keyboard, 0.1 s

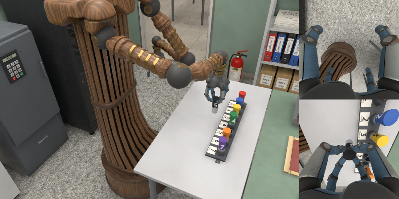R 342 972 1237, 1 100 1, 29 0 -96, 36, tips 0 -27 177, 28 0 177, 0 29 178, -28 1 177. L 0 1186 1953, 0 100 0, 77 0 63, 195, tips 0 110 179, 110 0 179, 0 -110 179, -110 0 179. Base. Camera 1937, -4 61 79, 100 6 0

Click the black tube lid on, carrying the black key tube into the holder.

R> d9 r1 s28 x15
